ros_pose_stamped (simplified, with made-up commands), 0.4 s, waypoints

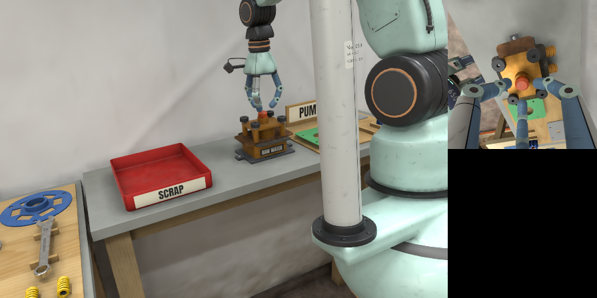R 420 43 146, -1 0 -100, 70 -71 0, 40, tips 0 -28 147, 24 14 147, -24 14 147. Base. Camera -411 515 408, 86 -35 -38, -41 -91 -9
pose: {position: {x: 0.4202, y: 0.0426, z: 0.1460}, orientation: {x: -0.926, y: -0.378, z: 0.002, w: 0.001}}
gripper: {position: 0.0403}
thumb: {thumb_x: 0.0000, thumb_y: -0.0280, thumb_z: 0.1466}
index: {index_x: 0.0244, index_y: 0.0142, index_z: 0.1468}
middle: {middle_x: -0.0244, middle_y: 0.0142, middle_z: 0.1468}
base: {forward: 0.0000, left: 0.0000, turn_left: 0.000}

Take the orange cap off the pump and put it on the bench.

pose: {position: {x: 0.4196, y: 0.0420, z: 0.1165}, orientation: {x: -0.926, y: -0.378, z: 0.002, w: 0.001}}
gripper: {position: 0.0406}
thumb: {thumb_x: 0.0000, thumb_y: -0.0283, thumb_z: 0.1468}
index: {index_x: 0.0247, index_y: 0.0144, index_z: 0.1469}
middle: {middle_x: -0.0247, middle_y: 0.0144, middle_z: 0.1469}
base: {forward: 0.0000, left: -0.0001, turn_left: 0.000}
